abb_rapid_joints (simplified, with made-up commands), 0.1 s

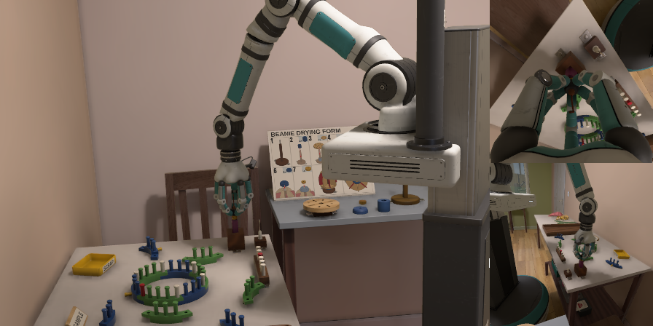R joints 9 46 107 -1 27 -123, 555 -82 804, 0 0 -100, -40 91 0, 20, tips 0 -18 145, 17 -7 146, 11 15 146, -10 15 145, -17 -6 146. Torso joints 714. Base. Camera -321 1466 1339, 46 -86 -22, -88 -46 -5
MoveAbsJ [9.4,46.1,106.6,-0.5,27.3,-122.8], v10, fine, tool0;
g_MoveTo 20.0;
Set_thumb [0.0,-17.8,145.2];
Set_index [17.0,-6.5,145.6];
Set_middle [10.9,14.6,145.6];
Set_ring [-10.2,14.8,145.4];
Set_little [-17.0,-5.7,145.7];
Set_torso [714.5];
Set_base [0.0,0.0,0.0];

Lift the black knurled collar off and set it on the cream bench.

MoveAbsJ [9.6,46.0,106.7,0.3,27.4,-149.8], v40, fine, tool0;
g_MoveTo 5.3;
Set_thumb [0.0,-7.7,139.6];
Set_index [1.4,-0.1,136.0];
Set_middle [2.2,0.0,136.5];
Set_ring [-1.2,1.7,135.9];
Set_little [-1.2,0.0,135.9];
Set_base [-0.1,0.0,0.0];
